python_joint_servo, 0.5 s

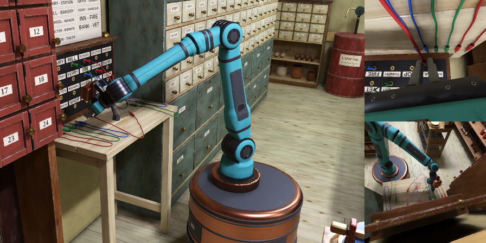R joints -52 8 108 -60 51 81, 626 484 75, 77 -11 -63, -1 98 -18, 13. Camera -355 1794 678, 35 -86 -36, -92 -39 4
arm.servo_j([-0.911, 0.140, 1.890, -1.039, 0.893, 1.419])
arm.gripper.move(0.013)

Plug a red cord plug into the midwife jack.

arm.servo_j([-0.843, 0.117, 1.807, -1.023, 1.026, 1.168])
arm.gripper.move(0.000)
